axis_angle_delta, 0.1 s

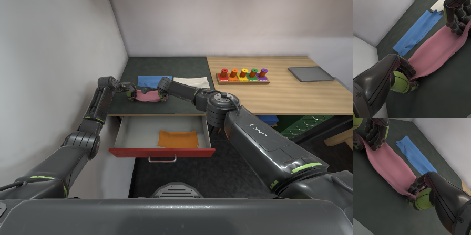R 650 93 837, 4 0 -100, 97 25 4, 11, tips 15 35 124, 21 60 125, 4 62 125, -12 56 122, -28 58 109. L 662 279 837, 3 -1 -100, -97 25 -4, 19, tips 15 -30 125, 21 -64 126, 4 -63 125, -12 -64 122, -27 -66 109. Base. Head 0 54. Camera 98 2 1406, 58 0 -81, 0 -100 0

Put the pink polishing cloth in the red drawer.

right position: 0.0 0.0 0.0; gripper: 0.8; thumb: 0.0 0.3 -0.1; index: 0.0 -0.2 0.0; middle: 0.0 -0.1 0.0; ring: 0.0 0.0 0.0; little: 0.0 0.0 0.0
left gripper: 1.5; thumb: 0.0 -0.5 -0.1; index: 0.0 0.3 -0.1; middle: 0.0 0.1 0.0; ring: 0.0 0.6 0.0; little: 0.0 0.6 0.0
base: 0.0 0.0 0.0
